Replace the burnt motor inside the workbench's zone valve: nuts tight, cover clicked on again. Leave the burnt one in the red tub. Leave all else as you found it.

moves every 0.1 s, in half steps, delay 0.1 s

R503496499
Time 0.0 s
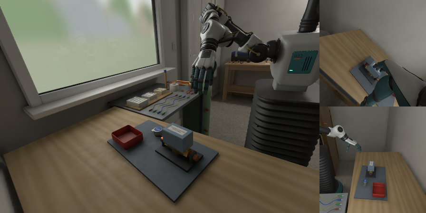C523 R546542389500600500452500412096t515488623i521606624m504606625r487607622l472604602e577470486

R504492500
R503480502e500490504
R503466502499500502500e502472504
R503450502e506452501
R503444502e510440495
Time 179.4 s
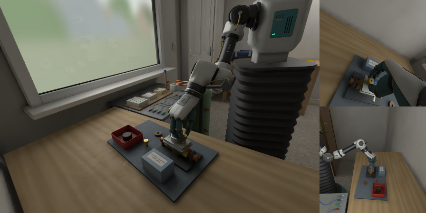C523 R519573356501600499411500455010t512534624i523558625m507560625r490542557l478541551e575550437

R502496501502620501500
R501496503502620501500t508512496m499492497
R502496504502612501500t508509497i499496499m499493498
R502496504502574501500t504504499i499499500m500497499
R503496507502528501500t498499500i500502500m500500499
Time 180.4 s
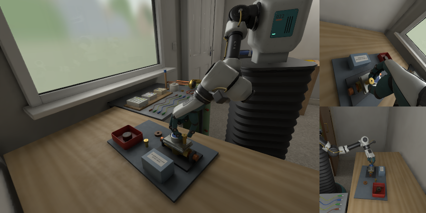C523 R519573356500600500400500504017t512531624i524561625m507565625r490543556l478542550e582544422

R502496501500388500500m500499500
R503496502497422501500t500499500i500502500r500499502l500499501
R504494500497464501500
Rt502499500m500501500l500499503
Ri500502501r500499505l501498504
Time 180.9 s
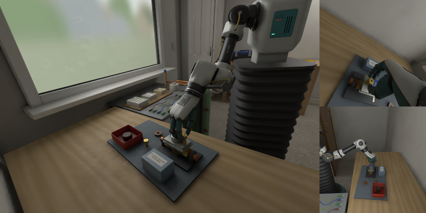C523 R519573356500600500418500443019t512530624i524563624m507564625r490542558l478541551e575551437

Rt502499501l501499506
R499488502500498500500t502495501i500506501m500505501l501500504
R495470504500496500500m500505500r500500502l500500503
R481460512500488500500t501496500r500500502
R459468524500476500500r500500502l500500502
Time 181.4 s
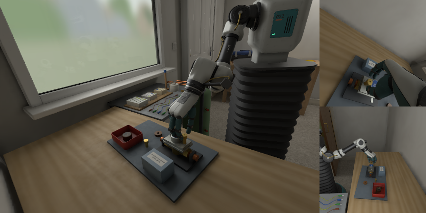C523 R517569357500600500420500440029t515525625i524569626m507569625r490541563l478539558e572549438

R437484537500466500500r500500502
R427492542498462499500r500500502l501500501
R424494543498460499500
R427496542500460500500
R427496542500460500500
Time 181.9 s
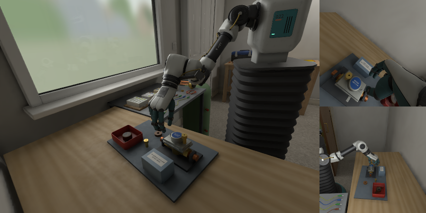C523 R500567366500600500443500418030t515524624i524569626m507570625r490541566l479539560e551540454

R427500542500460500500
R429510539498460499500
R438530535498462499500
R453548527497462501500
R473560516499464502500
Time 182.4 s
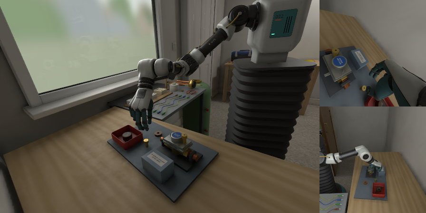C523 R484572375500600500471500404030t515524624i524569626m507570625r490541566l479539560e540530460

R491556506499470502500
R502544501500478500500
R504526500500486500500
R503510502
R503500502
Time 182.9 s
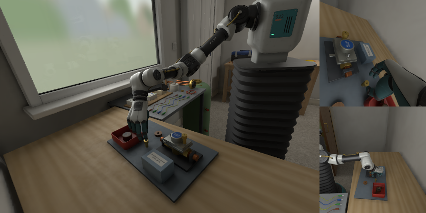C523 R481584376500600500491500400030t515524624i524569626m507570625r490541566l479539560e541529454

hold
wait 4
R503514502
R505530503502500501500
R506534501
R504522500
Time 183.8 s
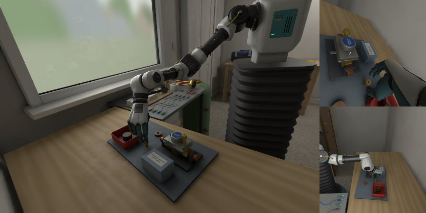C523 R481587376500600500491500400030t515524624i524569626m507570625r490541566l479539560e542530453

R504510500
hold
hold
Rt500505500i500493500m499495500
hold
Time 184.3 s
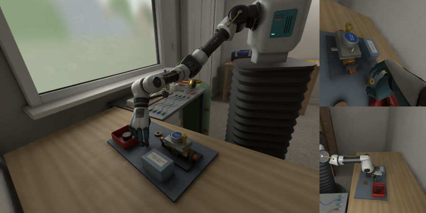C523 R482591376500600500491500400030t515524624i524569626m507569625r490541566l479539560e543531451

Rt500505500i499493499m500495500
Rt500505500i499493499m500495500
Ri500494500m500496500
Rt500504500m500495500
Rt500499500i500497500m500495500
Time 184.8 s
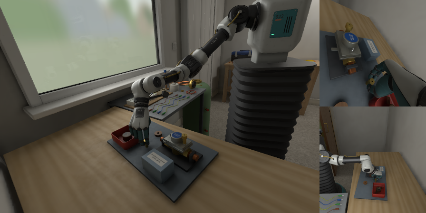C523 R482590376500600501491500400014t515531625i524558626m506561625r490541566l479539560e543531451

Rt500502500m500499500
Rt501510497i499495498m500498498r500500499l500500499
Rt502519494i498493497m500495497r500500497l500500497
Rt502523491i498490496m499491495
Rt502521492r500500497l501500497
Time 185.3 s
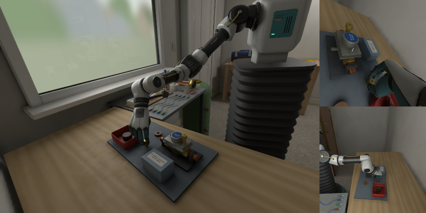C523 R482591376500600501491501400010t515534624i524557625m506560625r490541564l479539558e543531451

Rt502520493i498489496m500490496r500500497l501501498
Rl501501498
Rr500500497l500500498
hold
R502490501r500501497l500500498
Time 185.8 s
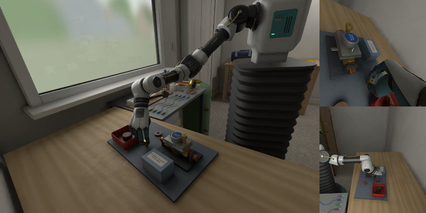C523 R482591376500600501491501400009t515534624i524556625m507560625r490541559l479540554e543531451

R502482501
R502470501
R503460502r499501498l500501498
R503446502500494500500
R503432502500486500500
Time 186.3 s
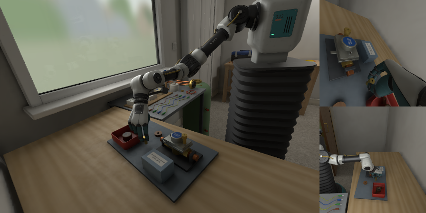C523 R482585376500600501491500400009t515534624i524556625m507560625r490542557l478541552e542530453

R506424501500476500500
R513424498500468500500
R525432494500462500500
R540440489500462500500
R553456486500460500500
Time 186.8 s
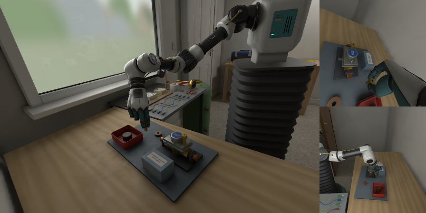C523 R485567375499600501519501402009t515534624i524556625m507560625r490542556l478541551e537523453

R564472483500460500500t504520493m499490495r500501500l500501500
R571488480501460498500
R572494479499462497500
R566500480499464497500
R559508485500466500500
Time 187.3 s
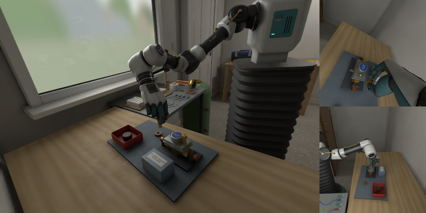C523 R500564370500600500547500412009t516534624i524557625m506559625r490543556l478542551e539525449

R545514488500472500500
R528516493500480500500
R513512498500488500500
R506506501
R503500502500498500500
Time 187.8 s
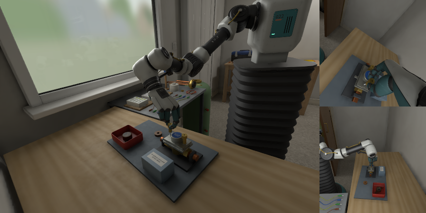C523 R508568368500600500563500423009t516534624i524557625m506559625r490543556l478542551e542528444

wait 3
Rt502519493
hold
hold
R502498504500496500500
R501500506500494500500
R502502504500494500500
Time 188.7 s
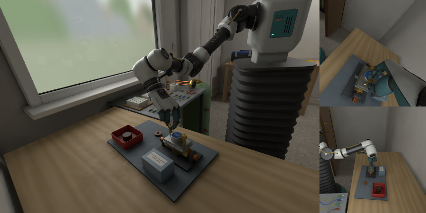C523 R508569368500600500564500423009t516534624i524557625m506559625r490543556l478542551e542527443

R502502504
R503506502
R503506502
R503504502
hold
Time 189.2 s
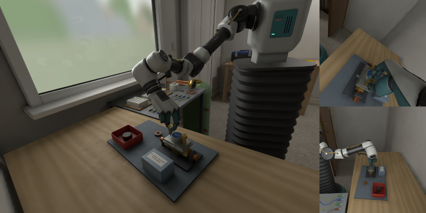C523 R508571368500600500566500425009t516534624i524557625m506559625r490543556l478542551e543528443

hold
hold
hold
R502500501
R500506500500506500500
R499506502500540500500
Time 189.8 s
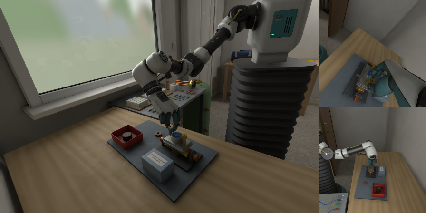C523 R507572369500600500566500425009t516534624i524557625m506559624r490543556l478542551e543528442

R501500503502576501500
R502496504499596502500
R503498502499600502500
R503498502499598502500
R502498501499600502500t501519493i497488495m500491496
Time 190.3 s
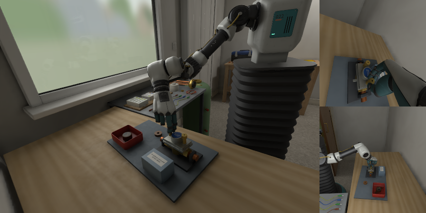C523 R507572368500600501506501400009t515535624i524557625m506559624r490543556l478542551e544534458

R502498501499602502500
R502498501500606500500
R502496501502612501500
R502496501502618501500
R501496503501618503500
